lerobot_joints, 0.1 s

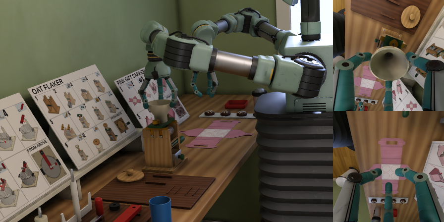R joints 117 49 -107 117 -106 104 -111, 428 -239 199, 0 0 -100, 80 -60 0, 35, tips 0 -26 147, 22 13 147, -22 13 146. L joints 107 15 -93 80 -113 115 67, 539 42 235, 1 -1 -100, 76 65 0, 84, tips 0 52 147, 43 -25 147, -42 -24 146. Torso joints 376. Base. Camera 17 1798 670, 27 -93 -25, -96 -25 -9
{"right_j1.pos": 116.7, "right_j2.pos": 49.5, "right_j3.pos": -106.6, "right_j4.pos": 117.1, "right_j5.pos": -105.8, "right_j6.pos": 103.8, "right_j7.pos": -110.8, "right_grip.pos": 25, "right_thumb_x.pos": 0.0, "right_thumb_y.pos": -25.9, "right_thumb_z.pos": 146.9, "right_index_x.pos": 22.3, "right_index_y.pos": 13.0, "right_index_z.pos": 146.5, "right_middle_x.pos": -21.7, "right_middle_y.pos": 13.0, "right_middle_z.pos": 146.3, "left_j1.pos": 106.9, "left_j2.pos": 15.2, "left_j3.pos": -92.7, "left_j4.pos": 79.6, "left_j5.pos": -113.0, "left_j6.pos": 114.8, "left_j7.pos": 67.4, "left_grip.pos": 59, "left_thumb_x.pos": 0.0, "left_thumb_y.pos": 52.0, "left_thumb_z.pos": 146.8, "left_index_x.pos": 43.0, "left_index_y.pos": -24.6, "left_index_z.pos": 146.7, "left_middle_x.pos": -41.9, "left_middle_y.pos": -23.8, "left_middle_z.pos": 146.3, "t1.pos": 375.5, "forward.pos": 0.0, "left.pos": 0.0, "turn_left.pos": 0.0}

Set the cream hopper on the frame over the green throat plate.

{"right_j1.pos": 116.7, "right_j2.pos": 49.5, "right_j3.pos": -106.7, "right_j4.pos": 117.0, "right_j5.pos": -105.8, "right_j6.pos": 103.8, "right_j7.pos": -110.8, "right_grip.pos": 25, "right_thumb_x.pos": 0.0, "right_thumb_y.pos": -25.9, "right_thumb_z.pos": 146.9, "right_index_x.pos": 21.9, "right_index_y.pos": 13.6, "right_index_z.pos": 146.8, "right_middle_x.pos": -21.5, "right_middle_y.pos": 13.0, "right_middle_z.pos": 146.4, "left_j1.pos": 106.6, "left_j2.pos": 15.2, "left_j3.pos": -92.7, "left_j4.pos": 79.6, "left_j5.pos": -113.1, "left_j6.pos": 114.6, "left_j7.pos": 67.5, "left_grip.pos": 49, "left_thumb_x.pos": 0.0, "left_thumb_y.pos": 42.6, "left_thumb_z.pos": 146.1, "left_index_x.pos": 30.3, "left_index_y.pos": -18.5, "left_index_z.pos": 144.6, "left_middle_x.pos": -29.8, "left_middle_y.pos": -15.9, "left_middle_z.pos": 144.3, "t1.pos": 375.5, "forward.pos": 0.0, "left.pos": 0.1, "turn_left.pos": 0.0}
